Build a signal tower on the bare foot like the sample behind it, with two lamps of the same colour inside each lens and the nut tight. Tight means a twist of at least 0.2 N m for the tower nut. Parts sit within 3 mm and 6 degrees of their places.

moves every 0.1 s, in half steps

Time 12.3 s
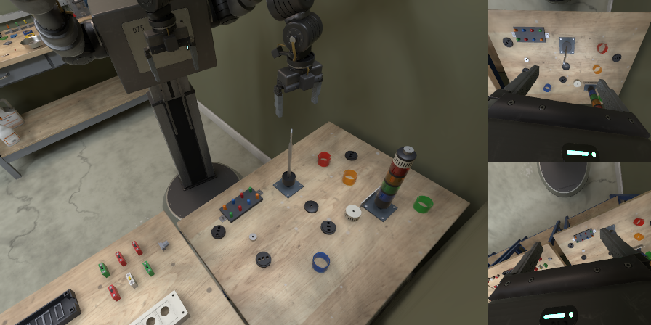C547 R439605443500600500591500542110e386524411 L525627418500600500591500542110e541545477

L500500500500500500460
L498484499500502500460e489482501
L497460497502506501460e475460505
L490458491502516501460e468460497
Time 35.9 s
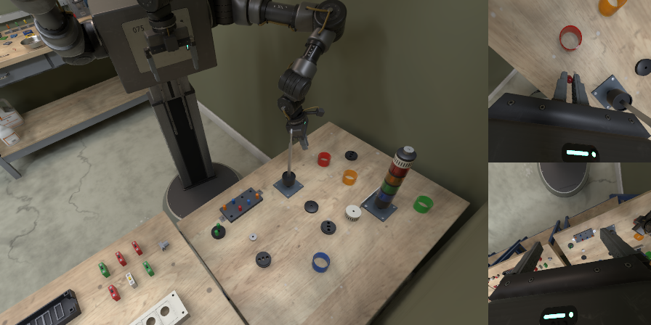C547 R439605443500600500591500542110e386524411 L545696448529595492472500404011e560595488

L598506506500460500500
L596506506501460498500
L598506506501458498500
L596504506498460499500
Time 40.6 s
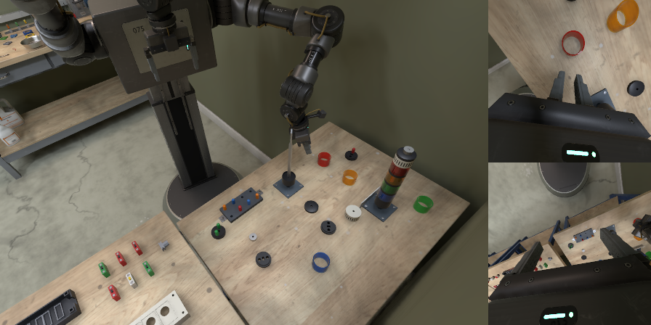C547 R439605444500600500591500542110e386524411 L542698444531595497490500400020e556598481

L384498470502528501500e446494415
L387498465500528500500e434482407
L391498459500528500500e426490411
L395502454500526500500e427504422
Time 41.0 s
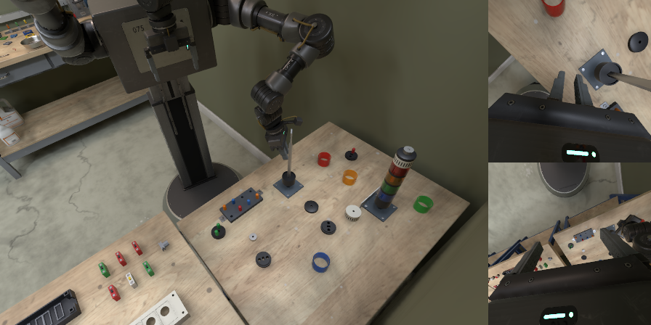C547 R439605443500600500591500542110e386524411 L520698437530595491471500404020e544597464

L395504446500526500500e422512427
L400506437500524500500e420512432
L405506434499524502500e419512443
L411508428499522502500e420506447
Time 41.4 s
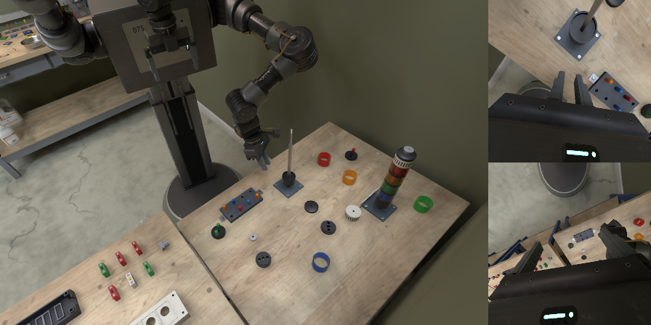C547 R439605443500600500591500542110e386524411 L500699426528595486456500410020e528599450

L413510422500522500500e419508451
L419512415500520500500
L424512411500520500500
L431514409500518500500
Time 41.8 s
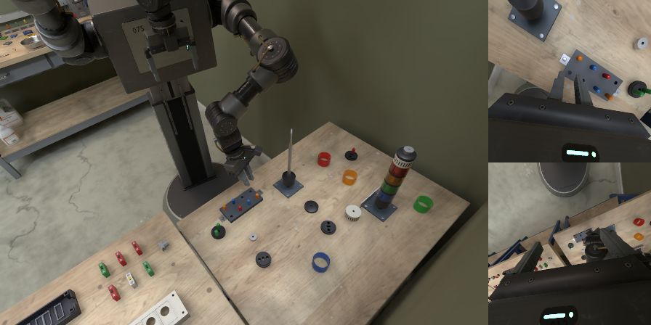C547 R439605443500600500591500542110e386524411 L484701410526595483443501418020e512601442

L439516411500516500500
L454512424498512501500
L467508442498510501500
L484506468
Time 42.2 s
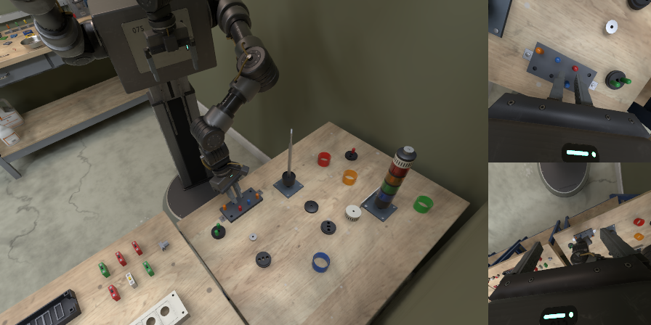C547 R439605443500600500591500542110e386524411 L474704394524595481436500423020e498604437

L495502488
hold
hold
hold
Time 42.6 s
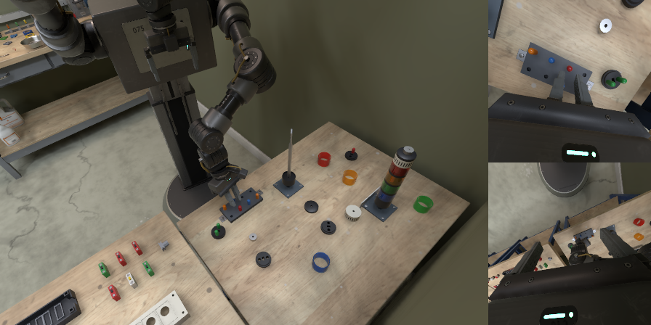C547 R439605443500600500591500542110e386524411 L473704393523595480435500424020e497605437

L507516496
L515532492
L518538489
L516530488
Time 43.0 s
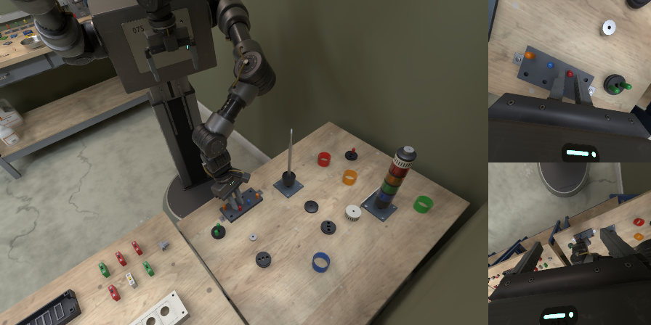C547 R439605443500600500591500542110e386524411 L475709391523595480436500424020e497608438

L509518492
hold
hold
L500500500
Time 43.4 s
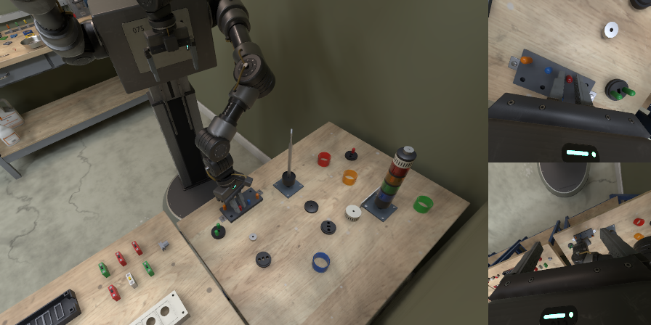C547 R439605443500600500591500542110e386524411 L476711390523595480435500424020e496610438

hold
L500500500500500500480
hold
hold
L500500500
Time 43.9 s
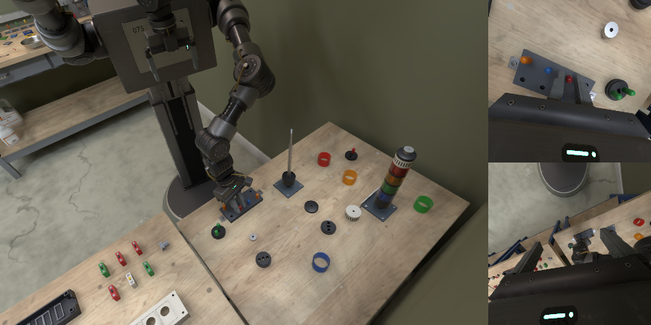C547 R439605443500600500591500542110e386524411 L476711390523595480435500424020e496610438

hold
hold
hold
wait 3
L499482502
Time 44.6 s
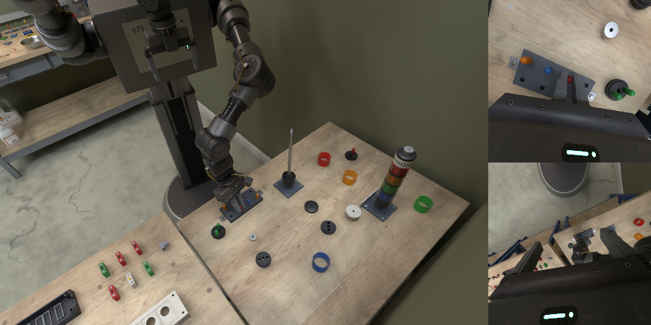C547 R439605443500600500591500542110e386524411 L476711390523595480435500424011e496610438

L501464502
L505448506500498500500
L510448515501494498500
L527458543500484500500
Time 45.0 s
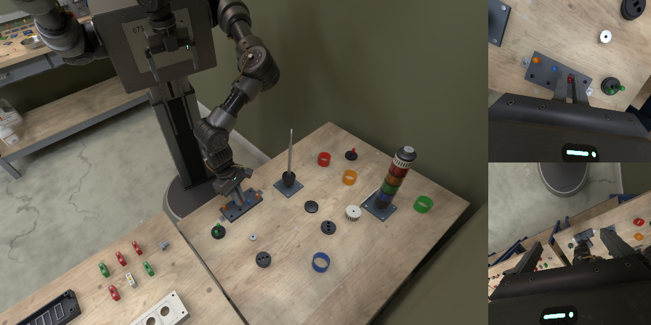C547 R439605443500600500591500542110e386524411 L477702392524595480437500422011e500604438

L545474574500474500500
L559488595500468500500e570478523
L562496602502466501500e560478522
L564500602502464501500e558476523
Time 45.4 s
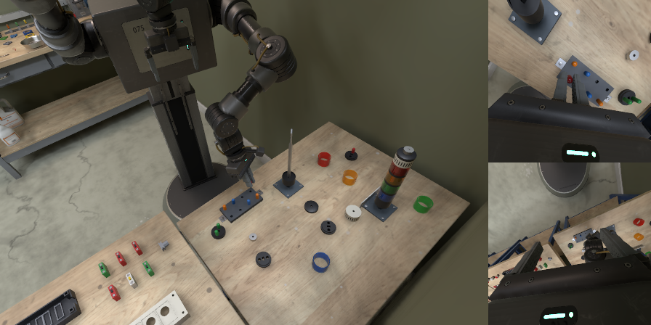C547 R439605443500600500591500542110e386524411 L489699411527595486455499411011e512599442

L561500604502464501500e555476525
L563500604502464501500
L562500606502464501500
L564502607501464498500
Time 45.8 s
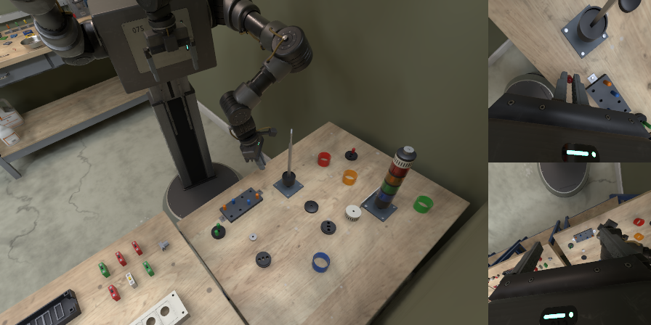C547 R439605443500600500591500542110e386524411 L501699431530595493478500402011e525597448

L565500605501464498500e558488538
L561500604502464501500e549480538
L562498602502464501500e555484546
L567500599502464501500e566494559
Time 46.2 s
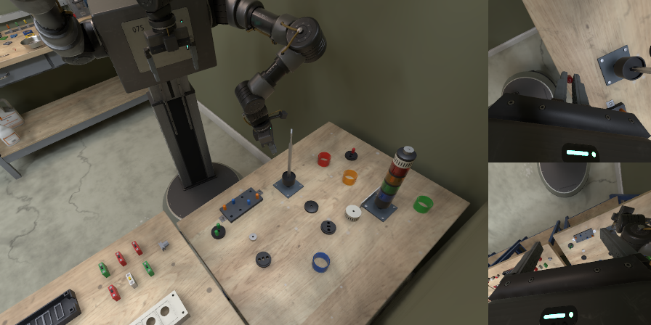C547 R439605443500600500591500542110e386524411 L513699451531595501503500400011e536594456

L575500593500462500500e576500575
L587500580500462500500e581500591
L598500564500464500500
L607498540501466498500
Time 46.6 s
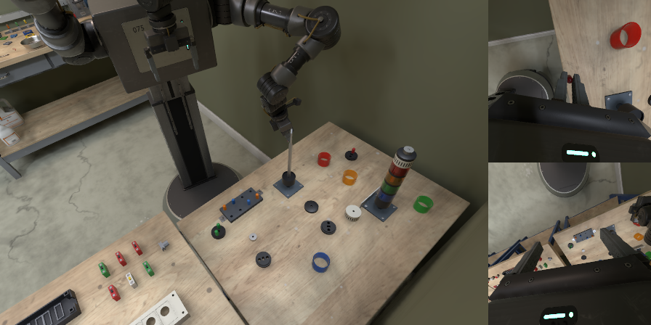C547 R439605444500600500591500542110e386524411 L531699466529595508527500404011e552594473

L612498517501468498500
L610498489500474500500
L608500467500478500500
L606498452500482500500e514508531
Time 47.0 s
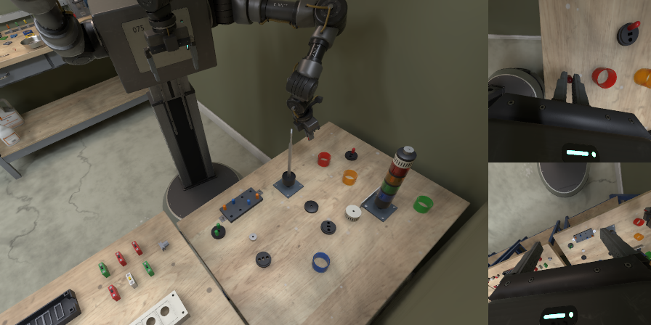C547 R439605444500600500591500542110e386524411 L553699463528595514544500410011e560592488

L604498443500484500500e505510512
L601500442500486500500e496508493
L600500438499488498500e487514473
L595502439499488498500e482524468
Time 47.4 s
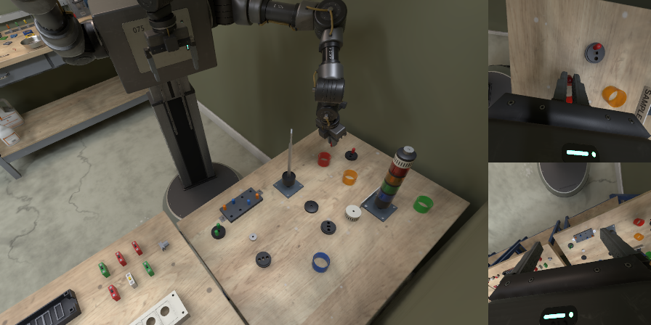C547 R439605443500600500591500542110e386524411 L573699451526595517553501415011e560594487

L590504441499488498500e475526457
L566522459e475534457
L539534474501496498500
L514530489
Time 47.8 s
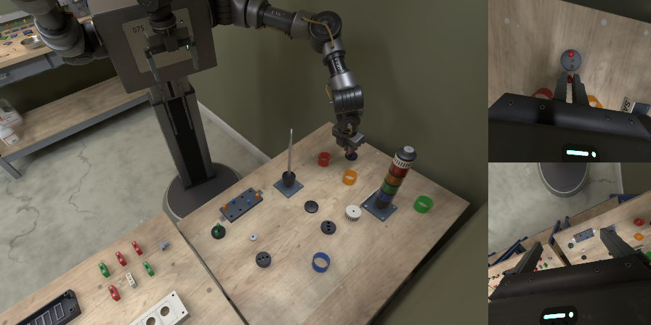C547 R439606443500600500591500542110e386524411 L585703444525595518557500418011e555600480

hold
L500502500
hold
hold
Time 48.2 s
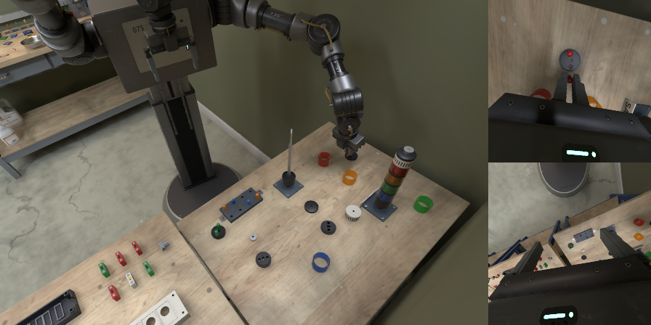C547 R439605444500600500591500542110e386524411 L585704444525595518557500418011e554602478

L512502508
L523506515e507512519
L526512518e507522519
L518516516e503516511
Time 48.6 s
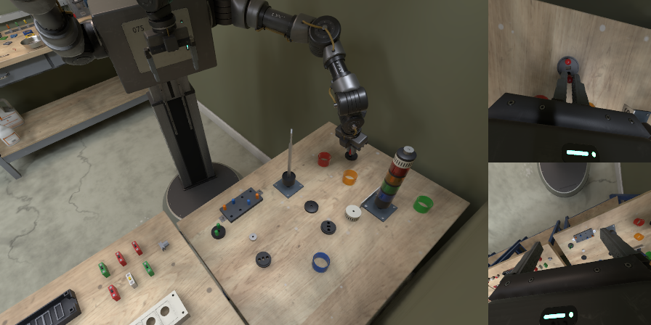C547 R439605443500600500591500542110e386524411 L589706446525595518557500418011e555604481

L508516507e498510501
L501518502e496514499
L499518498e493514496
L498518499e494516498
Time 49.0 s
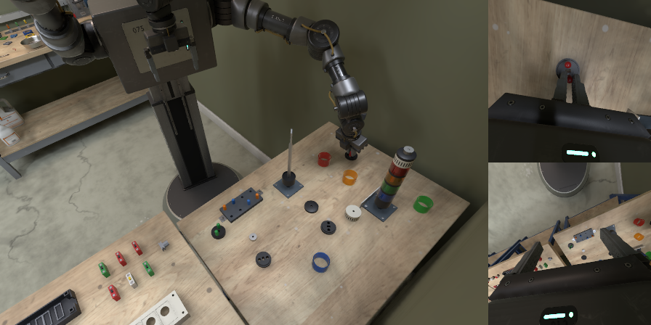C547 R439605443500600500591500542110e386524411 L589709447525595518557500418011e555607480

L500510500e496508499
hold
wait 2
L500500500500500500510
L500500500500500500506
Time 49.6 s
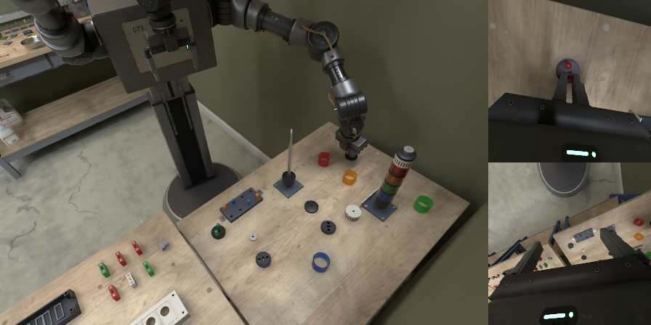C547 R439605443500600500591500542110e386524411 L589710447526595518557500418011e554608480

hold
hold
hold
hold
L500472500
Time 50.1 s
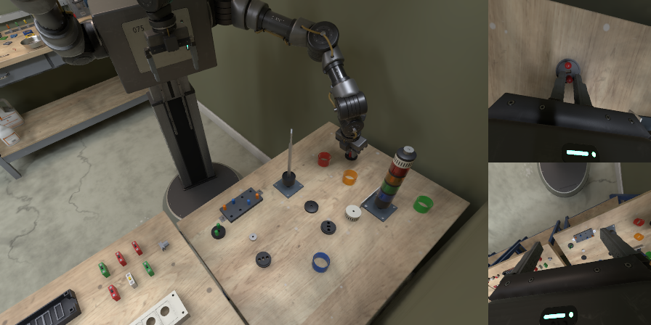C547 R439605443500600500591500542110e386524411 L589710447525595518557500418017e554608480

L502442499500502500500
L518414497501510498500
L531402495504520495500
L543390490505528491500
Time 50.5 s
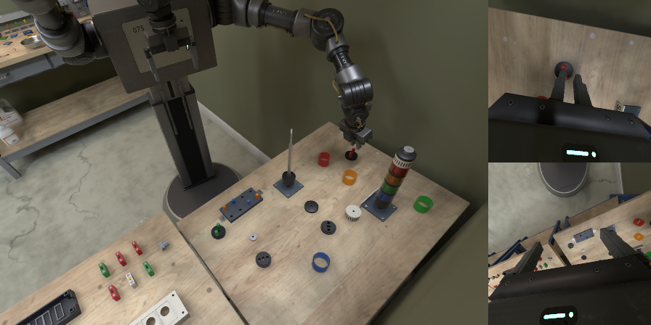C547 R439605443500600500591500542110e386524411 L592696446528594517552500414017e558598484

L546388485505534489500
L544386480505538489500e507422512
L537384475505538489500
L525382472503538488500
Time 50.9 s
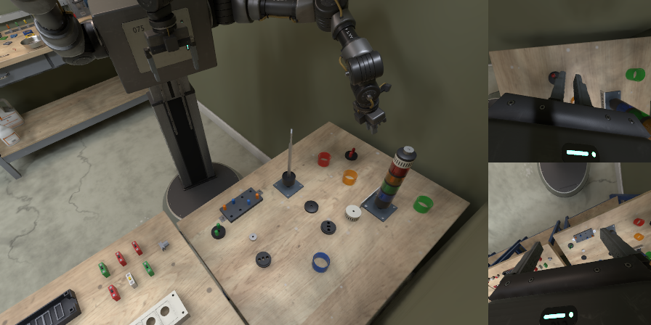C547 R439605443500600500591500542110e386524411 L601674443538592512529500404017e560583487

L516382467503536488500
L509384461501538488500
L500386458501538488500
L493386454500536487500
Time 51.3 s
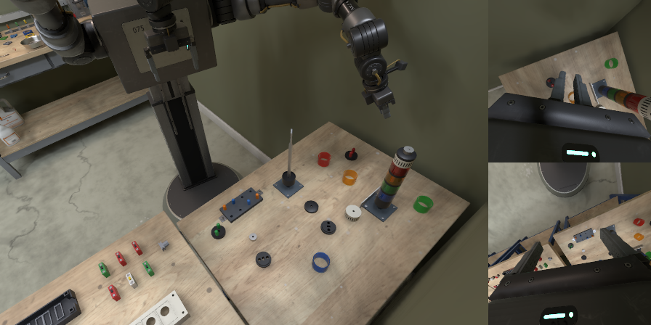C547 R439605443500600500591500542110e386524411 L603651435547588501503500400017e559570490

L485392454500534487500e487438509
L483410459499528489500e486446504
L484434468500522494500
L491464483
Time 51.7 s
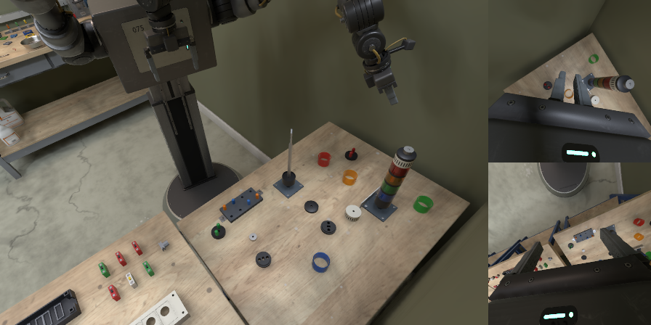C547 R439605443500600500591500542110e386524411 L600632428553585491484500401017e557560492

L496486493501504498500
L500500500
hold
hold
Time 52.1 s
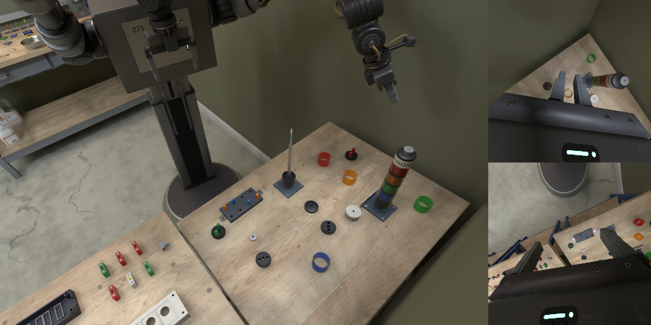C547 R439605443500600500591500542110e386524411 L600631427553584490482500402017e557559491

R480502482506500502500
R459504463511500505500
R430508446519500508500
R413510443524500511500
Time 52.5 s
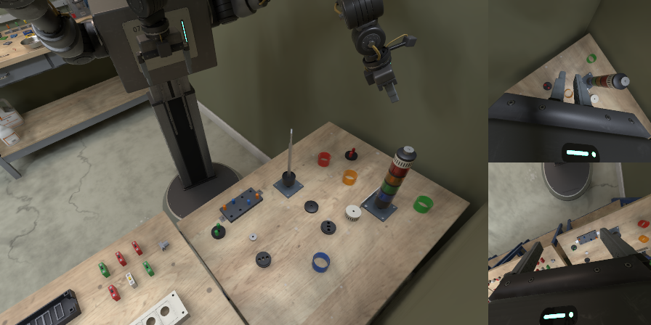C547 R432606438497600506591500542110e378527405 L600631427553584490482500402017e557559491

R397510455528500512500e394534450
R389508473527500514500e390518471
R387506494526500512500e390514484
R391506509526500512500e400520487
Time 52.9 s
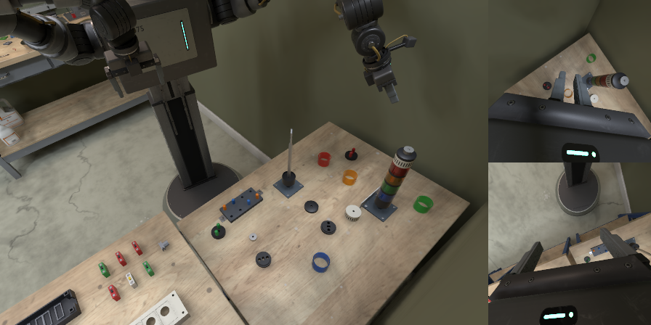C547 R411608431489596525591500542110e356532397 L599631426553584490482500402017e557559491

R407506518522500511500e420524489
R430504519516500509500e444522492
R463502512
R488500505
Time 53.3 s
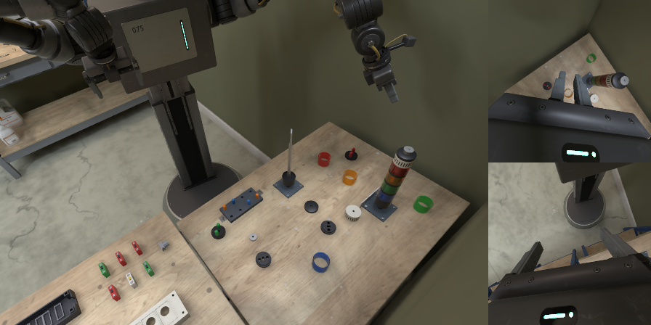C547 R396609434484592536591499542110e343536395 L599631427553584490482500402017e557559491

hold
hold
hold
B500500497
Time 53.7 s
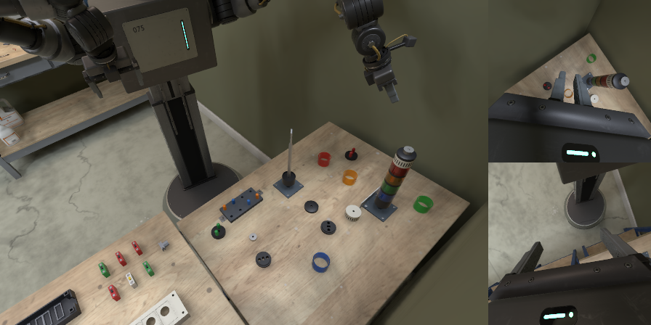C547 R397609435484592535591500542110e343536395 L600631427553584490482500402017e557559491

B500500486
B500500471
L497498497 B500500455
R494500498 L493498494 B500500444
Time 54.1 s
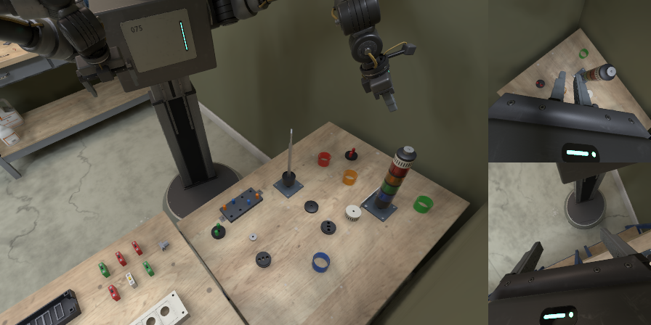C547 R391609436486592536594500535110e335536400 L593631413552584486475500403017e555559481

L493498494500502500500 B500500433
B500500428
L498498499 B500500424
B500500427
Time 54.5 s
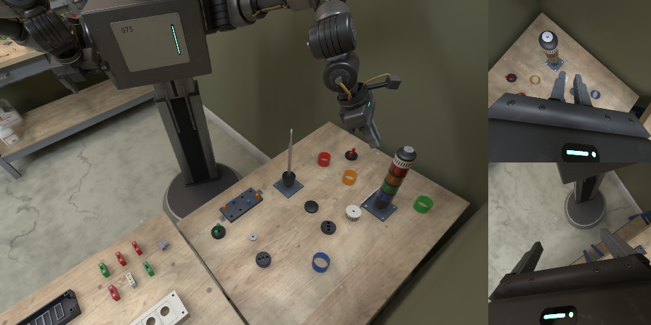C547 R374609441494592539599500515110e312536418 L567631377548584476455500411017e544559451

R499500502 B500500431
B500500438
B500500446
L503500503 B500500460
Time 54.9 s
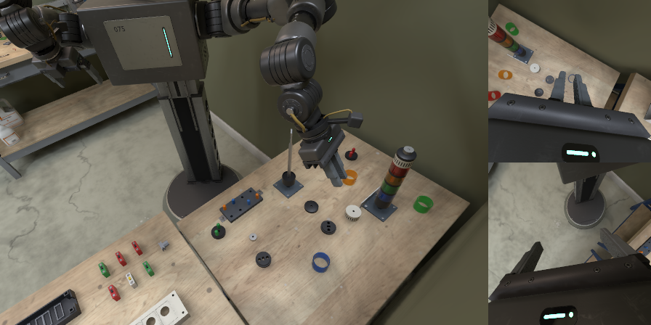C547 R361609449502592539600500496110e296536438 L538631350543584467439500421017e529559427

B500500476
hold
R506498500 L508502502 B507500509
B517500530
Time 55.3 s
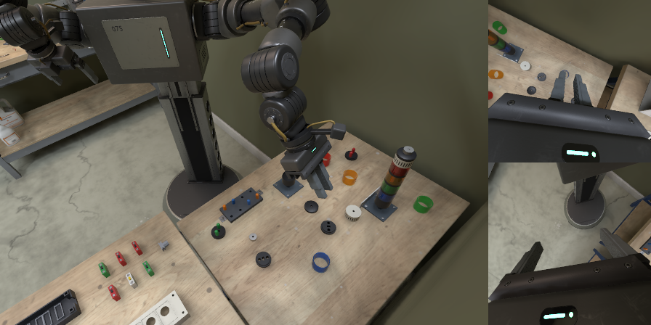C547 R358609450503592539600500493110e293536441 L532630345542584465436500423017e526559422

L507504498500498500500 B527501548
R505502489 L506508493 B534502559
B539502565
R505500497 L504502501 B539502565
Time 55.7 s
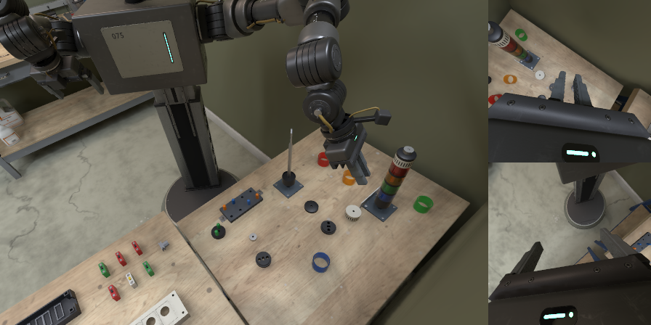C547 R370609429497592539600500509110e307536410 L559631354547584473450500413017e540559429

B534502558
B525501544
R496498507 L496494505 B515501525
L493494502
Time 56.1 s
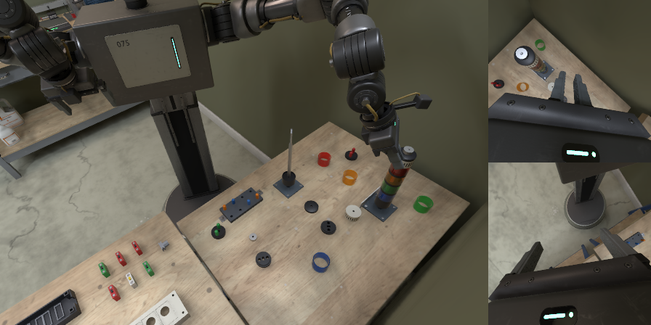C547 R383609413491592538598500522110e322536386 L580632364550584480462500408017e551559437

L490492499
R492500506
L498498501
hold
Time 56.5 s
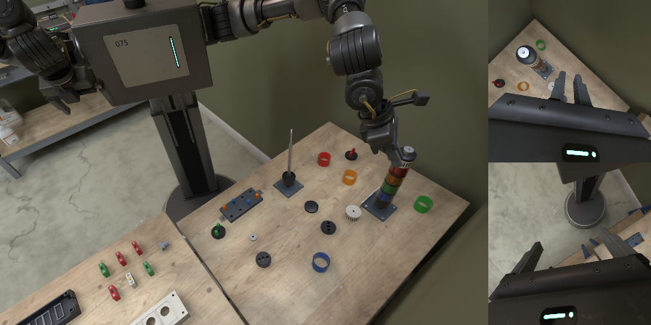C547 R381609414492592538598500522110e321536386 L578630364550584479462500408017e550559436

hold
hold
hold
hold
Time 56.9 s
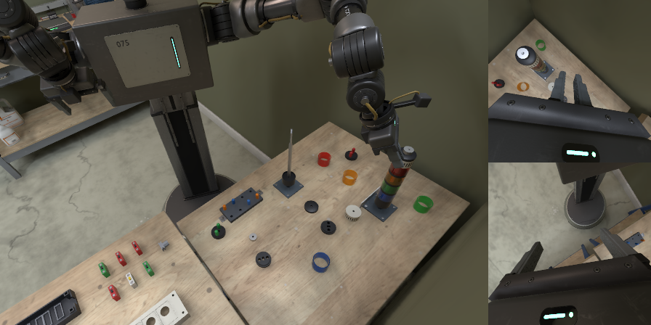C547 R382609414491592538598500522110e321536386 L579631364550584479462500408017e550559436

hold
hold
R502502501
R500508500e500508500 L500508500e500508500
